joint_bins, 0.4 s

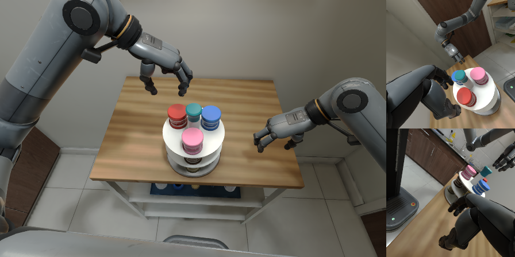R joints 8 56 -9 127 91 -87 -51, 420 -205 104, 0 -1 -100, -9 100 -1, 64, tips 16 6 123, 27 87 125, 6 87 124, -13 40 66. L joints 36 51 -14 129 91 -90 -15, 461 103 264, 2 -1 -100, -15 99 -1, 51, tips 17 -13 123, 27 -81 125, 6 -81 124, -13 -41 66. Torso joints 695. Base. Head 5 55. Camera 122 7 589, 57 5 -82, 9 -100 0

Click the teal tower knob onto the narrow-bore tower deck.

128 128 128 128 128 128 128 171 128 128 128 128 128 128 128 128 128 128 128 128 87 141 141 122 104 149 125 135 128 128 128 128 128 128 128 128 129 128 128 128 128 128 128 128 128 128
